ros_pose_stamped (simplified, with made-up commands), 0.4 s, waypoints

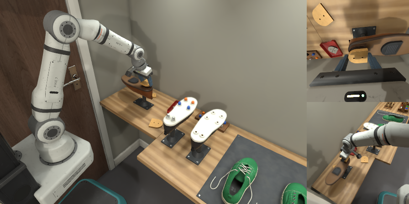R 607 -157 190, 33 -6 -94, 20 98 1, 59. Camera -224 -668 778, 70 39 -60, 48 -88 -1
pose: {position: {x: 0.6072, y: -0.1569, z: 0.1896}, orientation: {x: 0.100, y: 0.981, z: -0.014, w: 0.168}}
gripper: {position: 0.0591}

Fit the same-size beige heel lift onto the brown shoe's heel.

pose: {position: {x: 0.6068, y: -0.1565, z: 0.1767}, orientation: {x: 0.100, y: 0.981, z: -0.014, w: 0.167}}
gripper: {position: 0.0501}
